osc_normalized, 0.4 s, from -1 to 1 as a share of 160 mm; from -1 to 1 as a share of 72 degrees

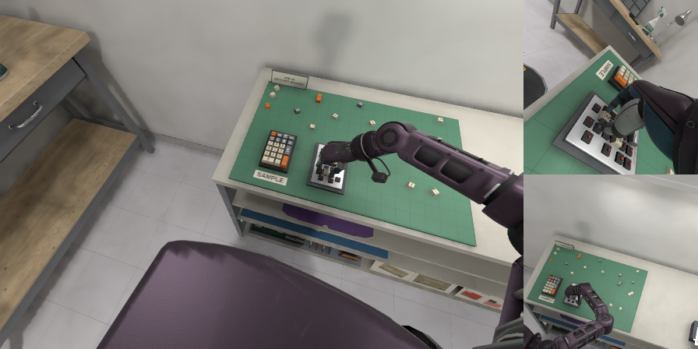R 453 -17 46, 0 0 -100, -13 99 0, 11, tips 12 22 104, 13 55 105, 6 37 56, -8 35 50, -18 34 45. Base. Camera 109 25 588, 42 20 -89, 42 -91 0

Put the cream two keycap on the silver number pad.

[0.008, -0.015, 0.054, -0.021, -0.002, 0.000, 0.70, -0.001, 0.007, 0.000, 0.000, 0.000, 0.000, 0.000, 0.000, 0.000, 0.000, 0.000, 0.000, 0.000, 0.000, 0.000, 0.000, 0.000, 0.000]
